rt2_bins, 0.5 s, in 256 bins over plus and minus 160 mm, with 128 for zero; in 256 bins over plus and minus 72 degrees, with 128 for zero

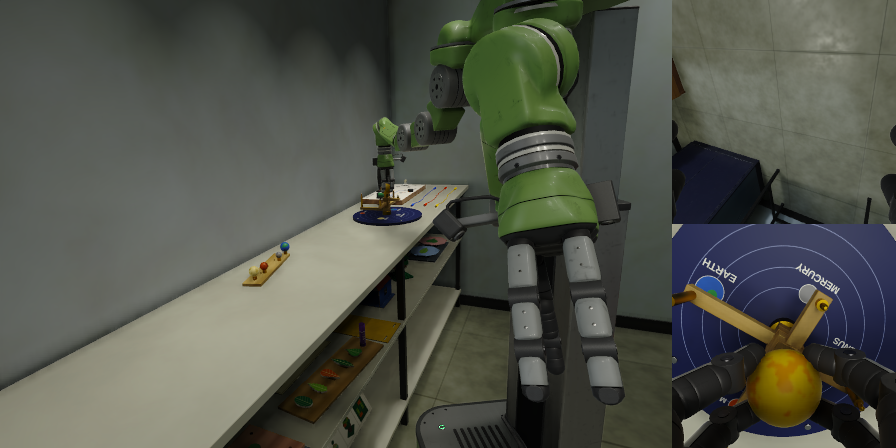R 182 -790 127, 0 0 -100, -4 100 0, 21, tips 20 -18 146, 18 19 146, -18 19 146, -18 -19 146. L 293 673 248, 4 50 -87, -54 -72 -44, 126, tips 18 74 147, 18 -74 147, -18 -74 147, -18 74 147. Base. Camera 470 925 437, -3 -97 -25, -100 5 -7

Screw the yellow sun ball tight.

0 128 128 128 128 128 22 241 128 128 128 128 128 128 128 128 128 128 128 128 128 128 128 128 128 128 0 128 128 128 128 128 128 128 128 128 128 128 128 128 128 128
